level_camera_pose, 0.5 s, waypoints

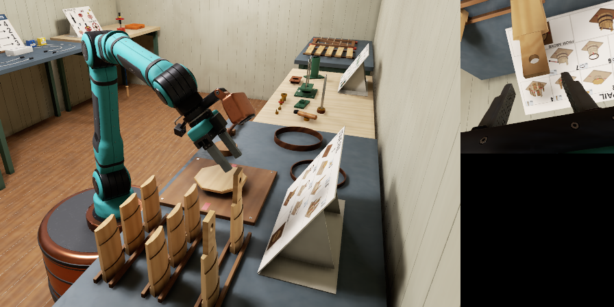R 13 426 812, 61 76 -21, 32 0 95, 68. Base. Camera 1489, 1 45 89, 100 -2 0
R503606453561576479532500595068 B500500500

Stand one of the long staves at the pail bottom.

R509618451561576479532500595068
